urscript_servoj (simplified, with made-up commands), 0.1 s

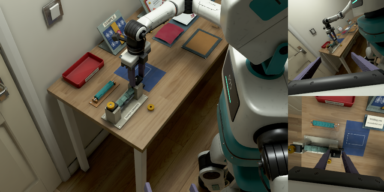R joints 66 56 -67 110 -101 98 85, 429 -272 923, -1 0 -100, -57 -82 0, 50. L joints -18 44 40 123 121 -91 105, 317 251 1059, 23 -90 -37, -95 -12 -30, 128. Torso joints 390. Base. Camera 384 616 1956, 1 -61 -79, -100 -2 0
right: servoj([1.1568, 0.9811, -1.1630, 1.9177, -1.7604, 1.7028, 1.4847])
right: rq_move(155)
left: servoj([-0.3175, 0.7618, 0.6972, 2.1524, 2.1048, -1.5799, 1.8413])
left: rq_move(0)
set_torso([0.390])
set_base([0.000, 0.000, 0.0000])

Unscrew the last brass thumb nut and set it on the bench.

right: servoj([1.1694, 0.9811, -1.1561, 1.9205, -1.7482, 1.7176, 1.4876])
set_base([0.000, 0.000, -0.0001])
